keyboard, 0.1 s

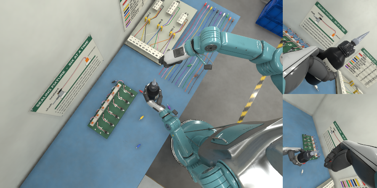R 116 752 287, -11 99 4, -98 -11 -14, 0, tips 15 37 124, 21 47 123, 4 56 126. L 69 972 232, 4 6 100, 100 0 -4, 44, tips 15 -24 124, 21 -89 125, 5 -78 125. Base. Camera 1139, 0 98 20, 100 0 0

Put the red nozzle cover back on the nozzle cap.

L> x15 B -13 -9 -2.0
